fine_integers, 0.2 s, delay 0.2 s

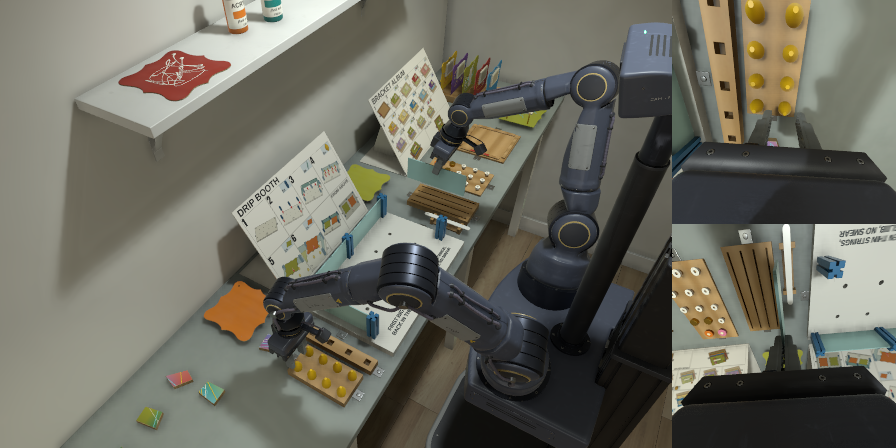R 457 -281 171, 26 0 -97, 0 100 0, 2. L 498 384 52, 0 0 -100, 0 100 0, 34. Base. Camera 12 834 1097, 43 -58 -69, -83 -55 -6
45736,-28134,17126,20,28827,-23,178,49818,38388,5168,-69,31372,34,3441,0,0,0

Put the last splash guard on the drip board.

48514,-20429,17714,13,28825,-23,0,49850,38410,5134,-69,31377,12,3442,10,-11,1
